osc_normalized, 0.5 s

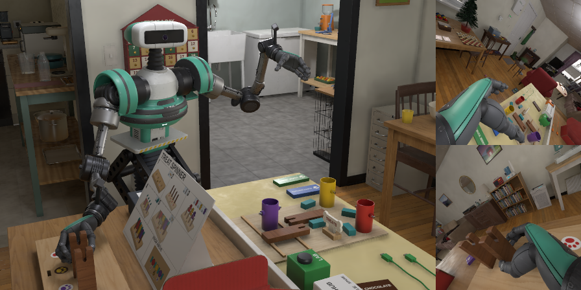R 536 -693 892, 85 -37 -37, -40 -91 -1, 38, tips 14 20 124, 24 73 126, 6 73 125, -10 43 56, -22 42 51. L 479 306 1235, 55 -75 -37, -77 -62 13, 96, tips 15 12 123, 21 -106 124, 4 -106 125, -13 -107 122, -28 -104 102. Base. Camera 1617 -1261 1592, -66 67 -32, 72 70 -1

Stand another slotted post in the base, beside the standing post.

[-0.083, 0.037, 0.068, -0.002, 0.007, 0.009, 0.07, -0.017, -0.133, 0.026, 0.006, 0.083, 0.012, 0.003, 0.076, 0.019, 0.000, 0.000, 0.000, 0.000, 0.000, 0.000, 0.000, 0.000, 0.000, 0.000, 0.000, 0.000, -1.00, 0.000, 0.000, 0.000, 0.000, 0.000, 0.000, 0.000, 0.000, 0.000, 0.000, 0.000, 0.000, 0.000, 0.000, 0.000, 0.000, 0.000, 0.000]
